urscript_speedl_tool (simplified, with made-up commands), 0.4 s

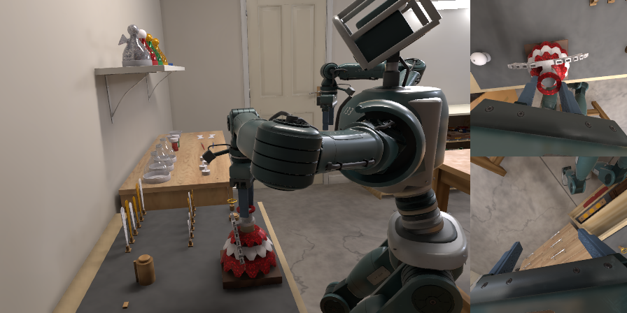R 362 238 1297, 0 100 0, -43 0 -90, 110. L 11 326 725, 0 100 1, 26 -1 97, 42. Base. Camera 1306, -1 26 96, 100 5 0

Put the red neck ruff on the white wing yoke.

right: speedl(in_tool([0.000, 0.000, 0.000, 0.00, 0.00, 0.00]), a=5)
right: rq_move(0)
left: speedl(in_tool([0.001, 0.000, 0.015, -0.01, -0.03, 0.00]), a=5)
left: rq_move(171)
set_base([0.000, 0.000, 0.000])
